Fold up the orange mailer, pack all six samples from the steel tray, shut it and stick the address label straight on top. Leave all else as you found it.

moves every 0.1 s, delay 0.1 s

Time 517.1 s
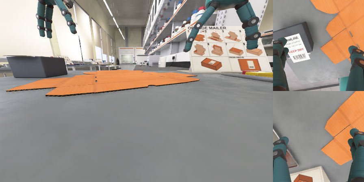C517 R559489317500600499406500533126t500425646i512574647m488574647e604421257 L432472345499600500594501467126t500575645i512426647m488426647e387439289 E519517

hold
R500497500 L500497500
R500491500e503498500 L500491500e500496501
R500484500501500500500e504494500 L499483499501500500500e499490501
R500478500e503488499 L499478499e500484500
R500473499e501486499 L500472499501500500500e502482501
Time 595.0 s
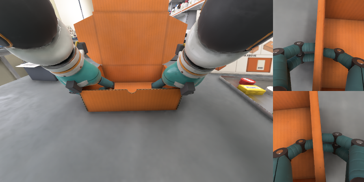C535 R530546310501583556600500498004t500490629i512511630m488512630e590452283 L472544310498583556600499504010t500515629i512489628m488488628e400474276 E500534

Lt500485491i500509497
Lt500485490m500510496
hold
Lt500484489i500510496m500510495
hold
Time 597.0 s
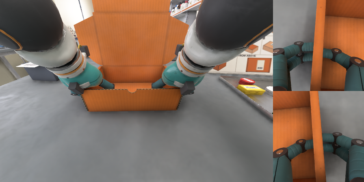C535 R530546310501584555600500498004t500490628i512511631m488512630e590452283 L472546310499584554600499504007t500511628i512488630m488487630e401475276 E500534

hold
R500501502500500500500
hold
hold
hold
Rt500505497i500496498m500496498 L499507500t500500499i500501500m500501500
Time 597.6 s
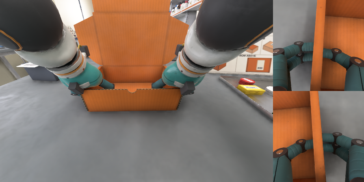C535 R530546310501584555600500498004t500490629i512511631m488512630e590452283 L472546310499584554600499504007t500511628i512488630m488487630e401475276 E500534

R500497502501500500500t500501500i500499500m500499500 L500501499t500500499
R501479501501499500500t500499500i500501500m500501500 L501500500t500501500i500499500m500499500
R501459500498498500500t500498500i500503500m500502500 L501497500503501500500
R502450499494498500500t500497499i500504499m500503499e512456483 L500479499499500500500t500502500i500498499m500498499
R504451498492499500500t500493500i500506499m500506499e512456480 L499459500495500500500t500503500i500497500m500496500
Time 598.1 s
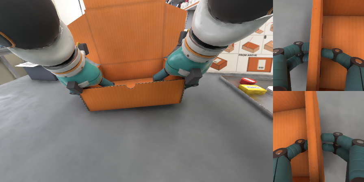C535 R531536310500584554600500499008t500487630i512512631m488514631e593444280 L473545309499583555600499503009t500513628i512487630m488487630e401475276 E500534

R512454496492499500500t500485500i500513500m500514500e519464475 L498451500493500500500t500511501i500490500m500489500
R521458493492499500500t500479499i500515500m500515500e528471470 L497451499493500499500t500521501i500484501m500484501
R530463490492499500500t500481498 L489453495492500499500t500521501
R536468488491499499500t500487499i500506500 L480458491492500500500t500515500m500493500
R538470487492499499500t500498500m500502500 L471463488492500500500t500503500
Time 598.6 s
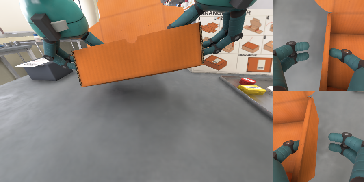C535 R539511307499591542600500501047t500464629i512528630m488529630e606426265 L470519309499589545600499503044t500534630i512473631m488472631e396457273 E500534

R541471487492499499500t500508499 L462469486491499500500t500492499
R547471488491500498500t500520496 L454473486491498501500t500480497
R551474489491501498500t500532494 L446475486491497503500t500467493
R500502500500499500500t500543491 L500503500499500500500t500457492i500498500m500498500
Rt500546488 Lt500454488
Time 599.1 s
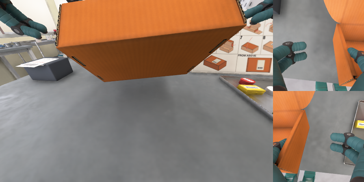C535 R549498301497595532600501505077t500436637i512530630m488530630e616422253 L464503303505593537600495500078t500564637i512470631m488470630e388447265 E500534

Rt500545486 L491503501500499501500t500457487
Rt500543486 Lt500458486
hold
R513504502 Lt500461487
hold
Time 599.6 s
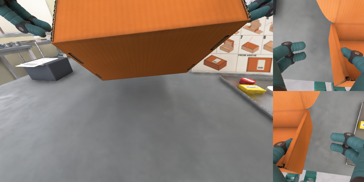C535 R546497301496594533600502506067t500446636i512530630m488530630e616422253 L466502302507592537600493498068t500553635i512468631m488468630e388447265 E500534

Lt500462488
hold
Lt500463489
L485505502
Lt500463490
Rt500540487
Lt500463490
Lt500463491
R513504503 L485506504t500475498i500501500m500501500
R513507506499502500500 L484508508499498503500t500477498i500503499m500503499
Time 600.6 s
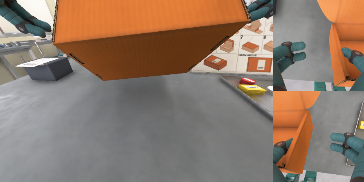C535 R547498301496594533600502506065t500448635i512530630m488530630e616422253 L466502303507593537600494498071t500556636i512468631m488468630e388447265 E500534

R512511511 L484511512t500476498
R511515516500502501500 L484513518499499503500
R510520520500502501500t500535488 L483515523499499504500m500501500
R509523523500502501500 L482517527499499505500
R509525525499503502500e498511510 L481519529500499505500
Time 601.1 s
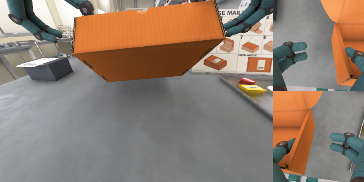C535 R546504308494594533600505505061t500452635i512530630m488530630e614425257 L465507311505593536600496497076t500563638i512471630m488471630e390449267 E500534

R510526525499503502500 L481519530500499504500
R510524524500502502500t500533489 L480518529500499504500e501506502
R511523522500502501500 L480517527500499505500
R512521519500503501500 L481515523500499505500
R512519517 L481513520
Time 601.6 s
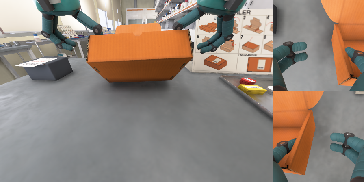C535 R543516321489594532599511502060t500453635i512530630m488530630e609432266 L463515325501593536600501494076t500563638i512471630m488471630e394454272 E500534

R513516508500502500500 L482512511500498503500
R514514493 L482514496
R514514482 L482516485
R514515480t500531488 L481519482
R514516481 L482522483
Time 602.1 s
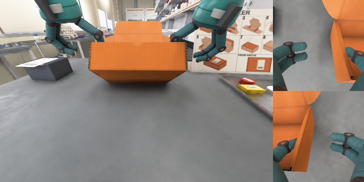C535 R543521318488594533599512502058t500455635i512530630m488530630e609434267 L463517323503593537600500493075t500563638i512471630m488471630e393455271 E500534

R514517482 L482524484
R515518483t500531488e511504493 L483520485
R515518483e509504494 L483519485
R514518485t500531488 L484519487499498504500
R514518488 L484519490
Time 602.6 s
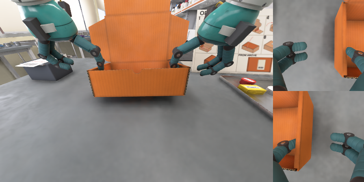C535 R543528308489594533599512502057t500456634i512530630m488530630e611437266 L462526312501593537600501494076t500564638i512471630m488471630e390459269 E500534

R514517490t500531488 L484518492
R514515492 L484515494
R514511495t500531488 L484512496
R514508497
hold
